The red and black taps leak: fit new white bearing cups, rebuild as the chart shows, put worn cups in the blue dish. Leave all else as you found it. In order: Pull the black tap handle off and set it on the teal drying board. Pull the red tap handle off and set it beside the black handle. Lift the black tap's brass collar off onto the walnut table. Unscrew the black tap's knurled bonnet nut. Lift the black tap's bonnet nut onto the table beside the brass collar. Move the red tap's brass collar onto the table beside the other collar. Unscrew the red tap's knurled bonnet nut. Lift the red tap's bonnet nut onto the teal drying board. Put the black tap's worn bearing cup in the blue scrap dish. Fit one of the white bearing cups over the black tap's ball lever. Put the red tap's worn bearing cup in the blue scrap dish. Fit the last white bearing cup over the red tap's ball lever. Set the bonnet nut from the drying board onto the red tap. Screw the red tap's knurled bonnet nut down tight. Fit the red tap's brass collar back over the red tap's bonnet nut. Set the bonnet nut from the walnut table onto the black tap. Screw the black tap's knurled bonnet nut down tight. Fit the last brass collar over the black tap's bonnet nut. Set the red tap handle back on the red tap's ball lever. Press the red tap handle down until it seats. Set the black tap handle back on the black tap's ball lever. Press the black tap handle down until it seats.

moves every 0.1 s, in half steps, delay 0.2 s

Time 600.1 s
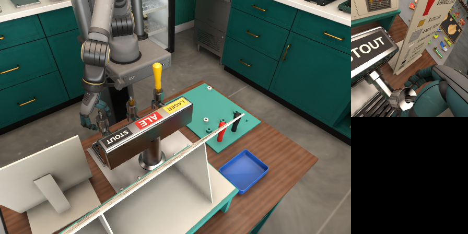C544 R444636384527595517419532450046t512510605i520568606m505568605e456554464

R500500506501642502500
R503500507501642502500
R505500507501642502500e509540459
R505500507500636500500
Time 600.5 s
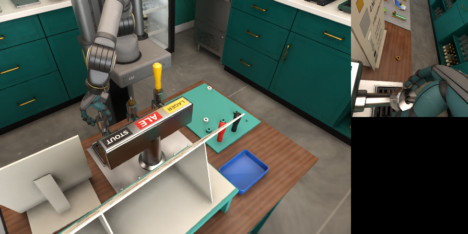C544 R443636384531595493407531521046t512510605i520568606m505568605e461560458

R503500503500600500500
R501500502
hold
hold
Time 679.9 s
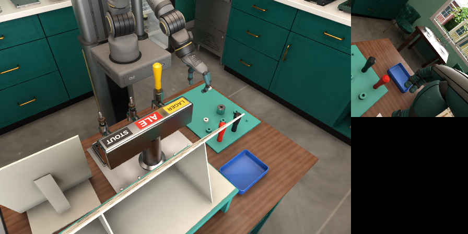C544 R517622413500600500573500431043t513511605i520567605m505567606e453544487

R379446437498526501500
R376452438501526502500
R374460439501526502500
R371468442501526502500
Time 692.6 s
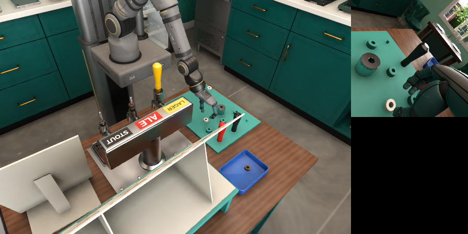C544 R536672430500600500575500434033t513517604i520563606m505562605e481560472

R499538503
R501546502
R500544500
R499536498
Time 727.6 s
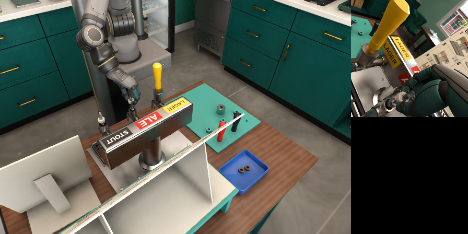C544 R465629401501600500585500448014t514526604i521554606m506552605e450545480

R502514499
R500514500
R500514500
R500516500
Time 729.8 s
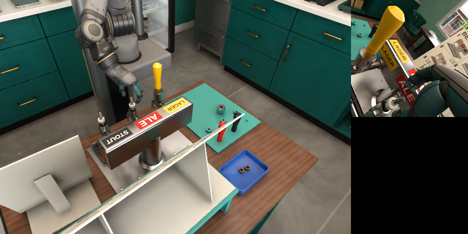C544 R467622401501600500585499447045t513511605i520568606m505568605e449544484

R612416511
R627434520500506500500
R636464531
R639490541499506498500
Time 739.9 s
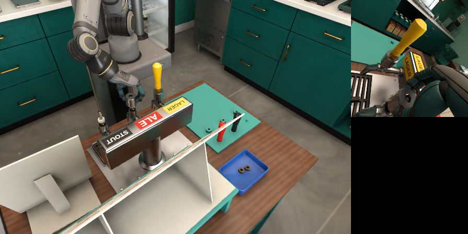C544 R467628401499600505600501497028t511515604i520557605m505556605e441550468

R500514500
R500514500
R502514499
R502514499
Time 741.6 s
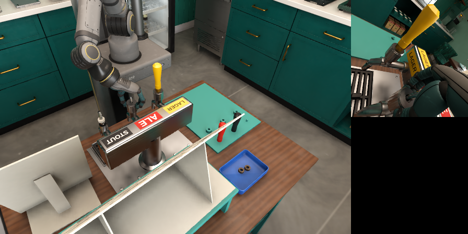C544 R466634401500600501600500492029t512515604i520556605m505556605e441550468

R499504498500598500500
R499504498500616500500
R497504499500620500500
R498504501500610500500
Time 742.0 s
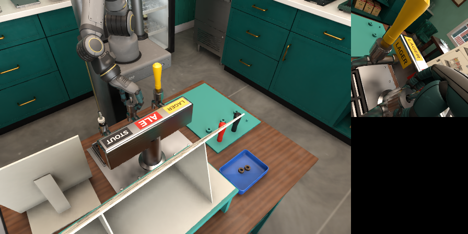C544 R466634401500600500585500448029t512515604i520556605m505556605e443546478

R498504501500596500500
R498504501500584500500
R500502500500564500500
R500502500497540499500
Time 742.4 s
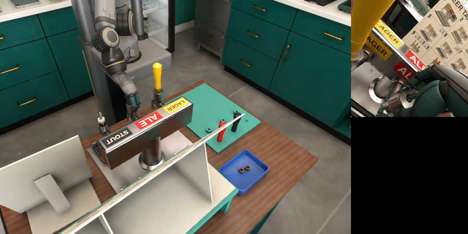C544 R466634401500600501545501411028t511516604i520557605m505557605e446543487

hold
hold
hold
hold
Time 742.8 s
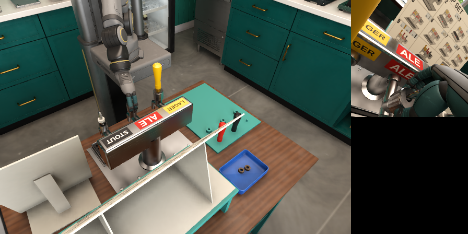C544 R466634401500600500529500404028t511516604i520557605m505557605e447543489

hold
R500500500
hold
hold
hold
R500500500t504517497
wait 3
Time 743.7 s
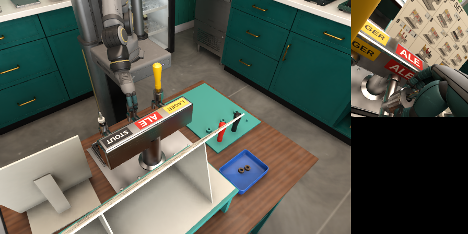C544 R466634401500600500529500404028t511516604i520557605m505557605e447543489

R502502499500496500500t503512498i499492499m500495499
R503504501500490500500t501503500i500498500m500498500
R501504502502474499500t500499500i500501500m500501500
R503504501503454501500t500499500m500501500
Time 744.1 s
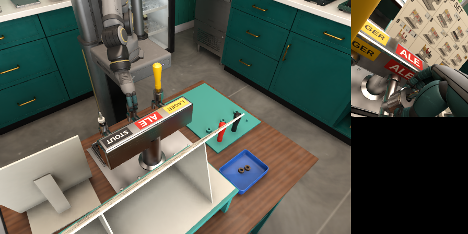C544 R466634401500600500530500405029t512516605i520558606m505558606e447543489

R504504498509418507500t500498500i500502500m500502500
R507502497516386513500t500497500i500501500m500502500
R507502497520364522500t500494500i500507500m500507500
R504502500520354529500i500508500m500509500
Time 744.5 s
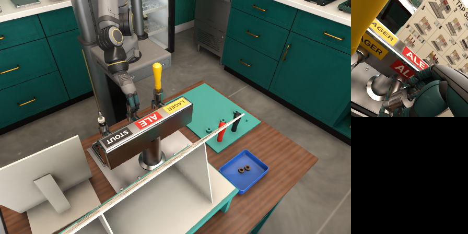C544 R466635401496600504562505422034t512513605i520560606m505560606e446544483

R503502501514350533500t501496500m500507500
R502502504508350536500t501499500
R500500504502350527500t501501500
R499500507499350518500
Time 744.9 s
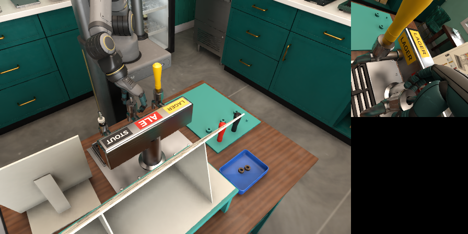C544 R467635401479598503596521481046t512509605i520567606m505568606e446549470

R496500506499350509500
R496500506500350504500t500501500
R495500504501348502500
R494500502500356500500
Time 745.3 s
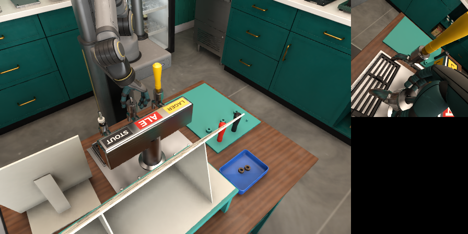C544 R466635402477595479570531564045t513510605i520568606m505568606e446553463

R496500502500394500500
hold
R500498500
hold
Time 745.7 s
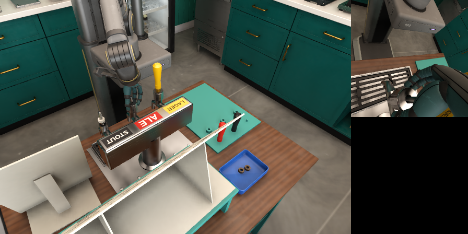C544 R466635402493595469521531593045t513510605i520568606m505568606e447555461

R499500498500498500500
hold
R500500500
Rt500503500i500497500m501497500
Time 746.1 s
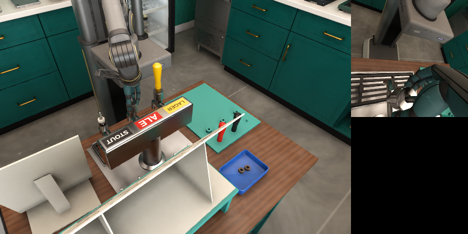C544 R466635402495595469515531594045t513510605i520568606m505568606e447555461

R500500500500502500500t500505500i500495500m501494500
R500500500500504500500i500494500
R500500500500508500500t500505500i500494500m500494500
R502500499500512500500t500505500i500494500m500494500
R502498499500528500500t500499500i500498500m500494500
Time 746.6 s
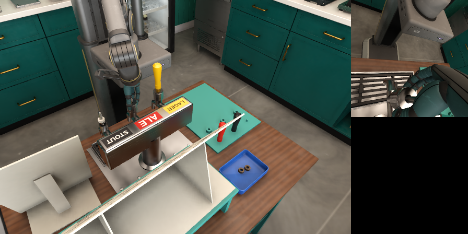C544 R466635402494595469516531594035t513514605i520562606m506563606e447555461

R503498497500548500500t500501499i500497499m500499499
R503500497500582500500t501508499i499495499m500497499
R505500496500614500500t502515497i499492498m499494497
R506500493500638500500t502518496i499490498m499491497
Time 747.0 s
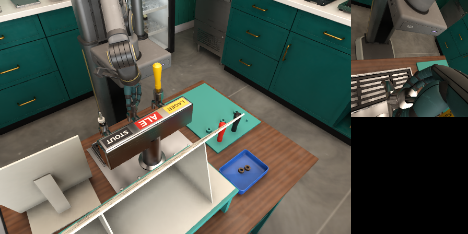C544 R466635402487595471537531587034t512514604i520561606m506561606e447554461

R506500493500648500500
R503498492499652498500
R503498492499652498500
R501498493499652498500t503517497
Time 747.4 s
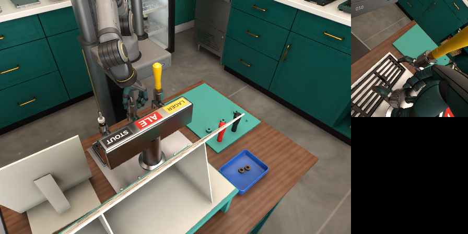C544 R466635401471595488587532537031t512516604i521560605m505560605e446552465

R499498492500654500500
R498498494500654500500
R498498494500654500500
R496498495500652500500
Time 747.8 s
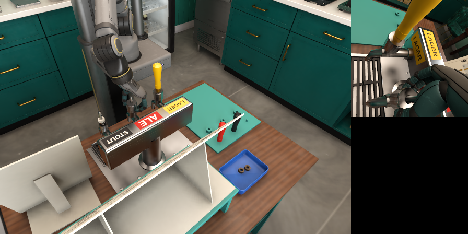C544 R466635401473595517581532451031t511516604i521559605m505560605e448548472

R495498498500652500500
R495500498498652501500t505517497i498491498
R496500500498652501500
R496500502498652501500
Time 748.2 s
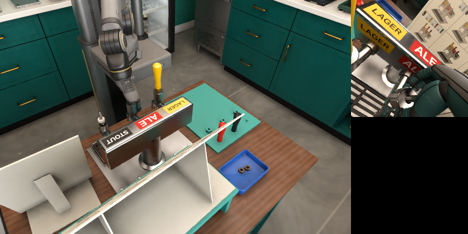C544 R466635401495595531519532407031t511516604i520560606m505560605e451546478

R496500502501652502500
R497500503501654502500
R497500503501654502500
R498500505501654502500
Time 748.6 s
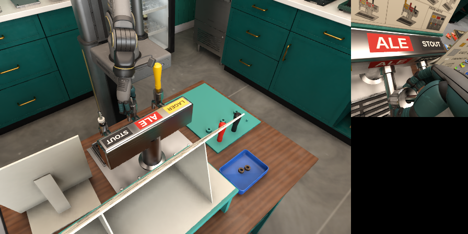C544 R465635401520595525444532424031t511516605i520560606m505560605e455546479

R500500506501654502500
R502500506501654502500
R502500506501652502500
R504500505503652501500
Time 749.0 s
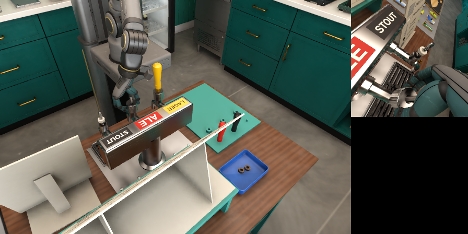C544 R465636401532595502406532491031t511516605i520560606m505560605e461549476

R506500504503652501500
R506500504502654499500t506516496i499489497
R508500503502646499500
R507500501502606499500
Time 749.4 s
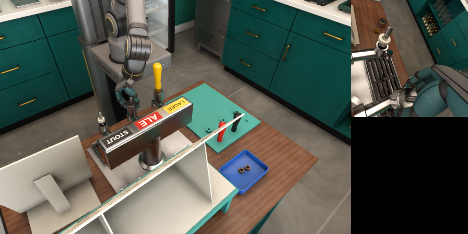C544 R465636402525595481424532556031t512517605i520560606m505560605e466553470

R504498498502560499500
hold
R499498498500508500500t502516496
hold
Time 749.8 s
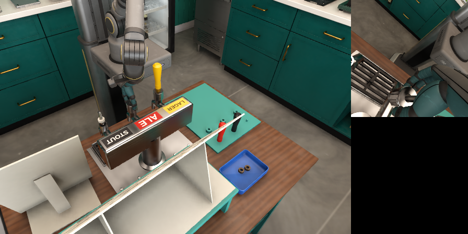C544 R466636402514595472457531585031t514517604i520561605m505560605e468556467

hold
hold
R499498498500496500500t501512498i498491498m500493498
R498498496500488500500t500504500i499497500m500498500
R497498497500472500500t500499500i500501500m500501500
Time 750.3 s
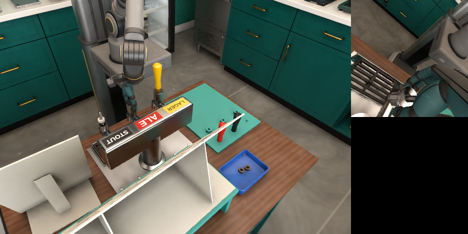C544 R466636402513595472458531585031t514517604i520561605m505560605e468556467

R497500497500452500500t500499500i501501500m500502500
R496500495500416500500t500498500i501501500m500502500
R495500493500384500500t500498500i500502500m500502500
R497500493500362500500t500495500i500506500m500506500
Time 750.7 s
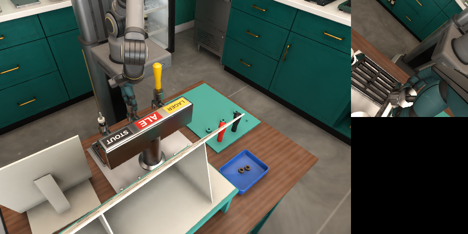C544 R466636402518595474445531577035t514515605i520563606m505562606e467555468

R497498493500350500500m501507500
R500498494500348500500t499497500i500503500m501505500
R501498493500346500500m500501500
R501500493500346500500
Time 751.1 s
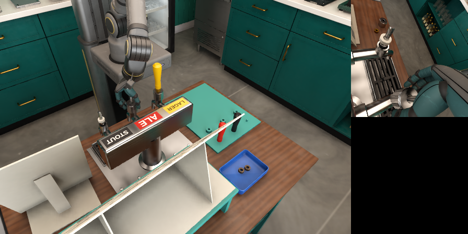C544 R465636401532595496406532511045t513511605i521568606m505569606e464550473

R503500492499346503500
R504500494498346501500
R506498493498348501500
R507498495500348500500
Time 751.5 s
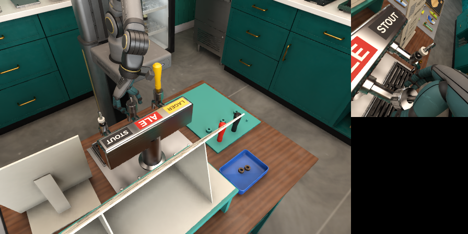C544 R466636401526595518423532445045t513510605i521568606m505568606e458547478

R505498496498348501500
R506500498498346501500
R506498500498346501500
R506498500500346500500
